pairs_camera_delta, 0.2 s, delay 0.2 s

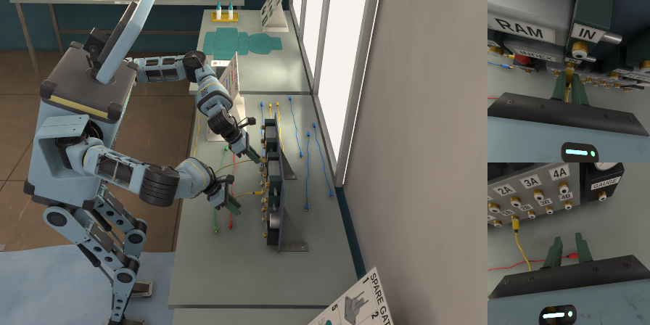R -24 167 1641, 64 61 47, 0 61 -80, 26. L 49 -14 1704, 63 62 47, -1 61 -79, 12. Base. Camera 1218, 1 -80 -61

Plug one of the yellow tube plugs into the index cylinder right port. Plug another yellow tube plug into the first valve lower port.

R: position x=+2 y=+1 z=+1 rotation rx=+0.0 ry=-0.1 rz=+0.2 | L: position x=+11 y=-4 z=+2 rotation rx=+0.0 ry=+0.3 rz=-1.9 grip=-12 | base forward=+0 left=+0 turn_left=+0.0
